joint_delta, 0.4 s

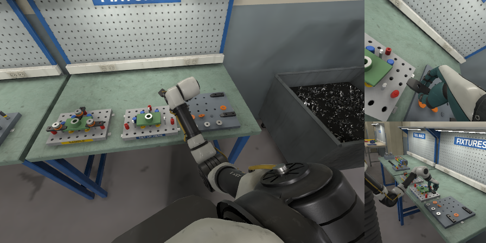R joints 25 9 94 -5 -84 20, 551 -323 977, 0 0 -100, 92 -39 0, 21, tips 16 29 124, 24 65 125, 7 65 125, -10 43 56, -22 41 51. Torso joints 437. Base. Head -30 50. Camera 60 -43 1535, 56 -32 -77, -50 -87 0

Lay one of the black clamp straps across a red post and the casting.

R505375497380500488485t502520494i499489497m499491497r500500500l501499501
